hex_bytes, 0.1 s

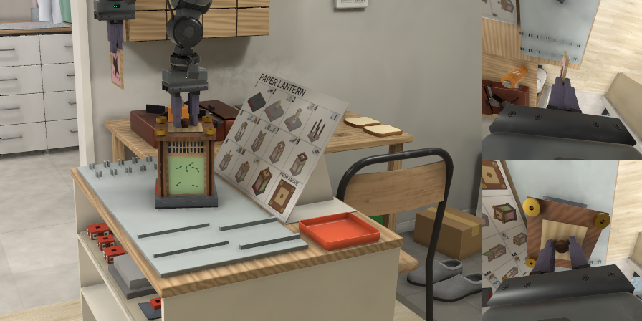R -123 401 1537, 0 100 0, -89 0 -46, 30. L -317 269 1762, 0 100 0, -90 0 -43, 4. Base. Camera 1362, 0 31 95, 100 -2 0

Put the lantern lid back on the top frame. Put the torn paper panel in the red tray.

80080080080080080095C800800800800800800FFE800800800
